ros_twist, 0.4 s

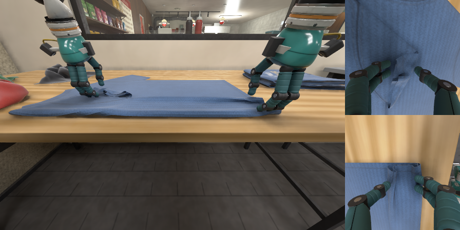R 469 -226 837, 25 0 -97, -97 -1 -25, 50, tips 0 -34 145, 12 33 147, -12 33 147. L 573 256 834, 26 0 -96, 96 1 26, 50, tips 0 34 146, 12 -33 147, -12 -33 147. Base. Head 0 30. Camera 187 0 947, 87 0 -50, 0 -100 0

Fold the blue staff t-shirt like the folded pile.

right_twist: {linear: {x: 0.054, y: -0.001, z: -0.001}, angular: {x: 0.00, y: -0.01, z: 0.00}}
right_gripper: {position: 0.050}
right_thumb: {thumb_x: 0.000, thumb_y: 0.000, thumb_z: 0.000}
right_index: {index_x: 0.000, index_y: 0.000, index_z: 0.000}
right_middle: {middle_x: 0.000, middle_y: 0.000, middle_z: 0.000}
left_twist: {linear: {x: 0.058, y: 0.001, z: -0.001}, angular: {x: 0.00, y: 0.00, z: 0.00}}
left_gripper: {position: 0.050}
left_thumb: {thumb_x: 0.000, thumb_y: 0.000, thumb_z: 0.000}
left_index: {index_x: 0.000, index_y: 0.000, index_z: 0.000}
left_middle: {middle_x: 0.000, middle_y: 0.000, middle_z: 0.000}
cmd_vel: {linear: {x: 0.000, y: 0.000}, angular: {z: 0.000}}
head: {pan: 0.00, tilt: 0.00}
